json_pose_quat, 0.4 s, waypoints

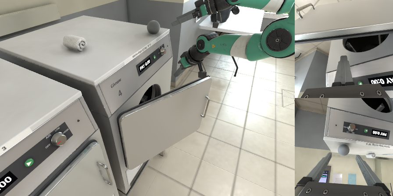R 281 -282 1237, 85 -25 -46, 28 96 0, 80. L 267 -146 1033, 35 -45 -82, 79 61 0, 0. Base. Camera 326 563 1465, 9 -77 -64, -99 -11 -2
{"right": {"position": [0.281, -0.282, 1.237], "rotation": [0.515, 0.120, 0.845, -0.074], "gripper": 0.080}, "left": {"position": [0.267, -0.146, 1.033], "rotation": [0.269, 0.421, 0.856, -0.131], "gripper": 0.000}, "base": [0.000, 0.000, 0.000]}

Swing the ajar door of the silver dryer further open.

{"right": {"position": [0.324, -0.293, 1.218], "rotation": [0.479, 0.124, 0.866, -0.068]}, "left": {"position": [0.254, -0.129, 0.984]}}
